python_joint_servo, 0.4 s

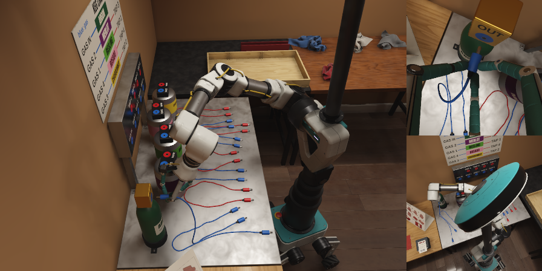R joints 128 5 -103 62 -84 88 -10, 703 63 293, 41 -14 -90, -42 -90 -5, 13, tips 0 -17 199, 11 6 198, -7 5 197. Torso joints 240. Base. Camera 769 676 1181, -22 -67 -70, -94 33 -2
arm.servo_j([2.234, 0.089, -1.795, 1.078, -1.468, 1.539, -0.179])
arm.gripper.move(0.013)
arm.move_thumb(0.000, -0.017, 0.199)
arm.move_index(0.011, 0.006, 0.198)
arm.move_middle(-0.007, 0.005, 0.197)
torso.move(0.240)
base.move(0.000, 0.000, 0.000)

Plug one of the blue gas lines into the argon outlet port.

arm.servo_j([2.219, 0.085, -1.797, 1.021, -1.474, 1.531, -0.237])
arm.gripper.move(0.000)
arm.move_thumb(0.000, 0.000, 0.193)
arm.move_index(0.005, -0.005, 0.194)
arm.move_middle(-0.004, -0.006, 0.194)
